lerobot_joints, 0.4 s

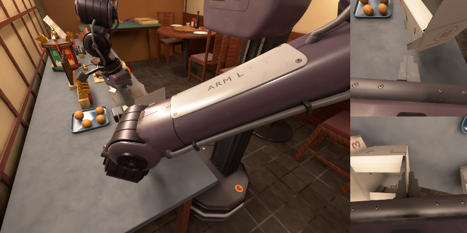R joints 100 16 -129 88 -54 24 -34, 458 -75 923, -22 8 -97, 26 -96 -14, 1. L joints 69 38 -105 72 -35 41 -150, 499 80 878, -14 -78 -61, -98 18 0, 0. Torso joints 818. Base. Camera 544 431 1237, -39 -69 -61, -88 48 2
{"right_j1.pos": 100.4, "right_j2.pos": 16.2, "right_j3.pos": -128.5, "right_j4.pos": 87.6, "right_j5.pos": -54.1, "right_j6.pos": 24.5, "right_j7.pos": -34.1, "right_grip.pos": 1, "left_j1.pos": 69.3, "left_j2.pos": 38.5, "left_j3.pos": -104.9, "left_j4.pos": 71.6, "left_j5.pos": -34.6, "left_j6.pos": 40.5, "left_j7.pos": -149.9, "left_grip.pos": 0, "t1.pos": 817.8, "forward.pos": 0.0, "left.pos": 0.0, "turn_left.pos": 0.0}

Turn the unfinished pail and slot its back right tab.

{"right_j1.pos": 100.5, "right_j2.pos": 16.3, "right_j3.pos": -128.5, "right_j4.pos": 87.7, "right_j5.pos": -54.1, "right_j6.pos": 24.5, "right_j7.pos": -34.2, "right_grip.pos": 0, "left_j1.pos": 69.1, "left_j2.pos": 37.5, "left_j3.pos": -104.3, "left_j4.pos": 72.0, "left_j5.pos": -34.5, "left_j6.pos": 39.4, "left_j7.pos": -148.9, "left_grip.pos": 0, "t1.pos": 817.8, "forward.pos": 0.0, "left.pos": 0.1, "turn_left.pos": 0.0}
